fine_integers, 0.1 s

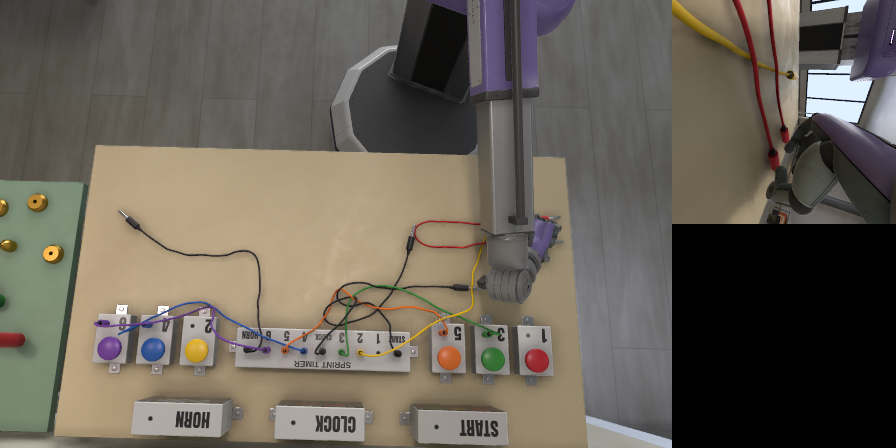R 469 387 19, -29 69 -66, -92 -39 0, 7, tips 17 29 104, 18 66 105, 7 36 87, -8 32 79, -18 32 70. Base. Camera 850 41 1120, -21 -9 -97, -38 92 0
46900,38690,1875,-20872,13881,9470,743,1745,2870,10389,1766,6631,10528,655,3593,8710,-850,3179,7851,-1811,3243,7035,0,0,0

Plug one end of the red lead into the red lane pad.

46881,38697,955,-20869,13882,9464,797,1745,2863,10391,1721,6677,10532,649,3596,8721,-849,3168,7805,-1779,3278,7046,7,-1,-1
